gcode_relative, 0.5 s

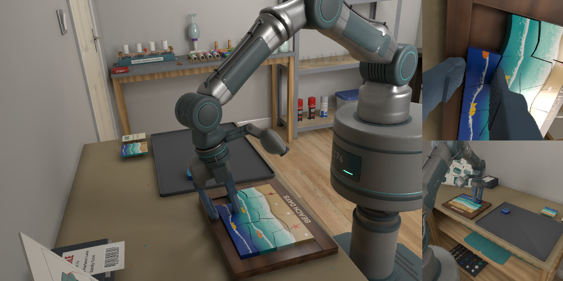R 633 218 41, -24 2 -97, -96 13 24, 36. Base. Camera 856 878 515, -25 -88 -40, -95 30 -8

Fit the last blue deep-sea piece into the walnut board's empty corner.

G91 G1 X0.0 Y0.0 Z15.8 A-0.1 B0.1 C-2.5 S47.8
